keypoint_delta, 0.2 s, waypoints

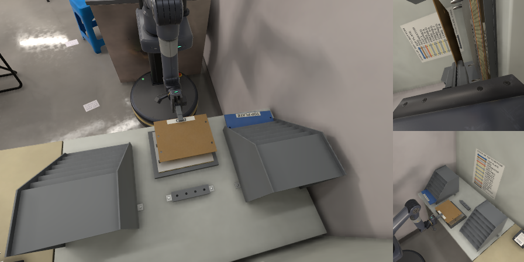R -9 722 417, 24 -1 -97, -1 100 -1, 1. Base. Camera 798, 7 89 45, 100 -8 0

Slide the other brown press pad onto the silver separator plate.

R494504478499504500499495500 B500500500
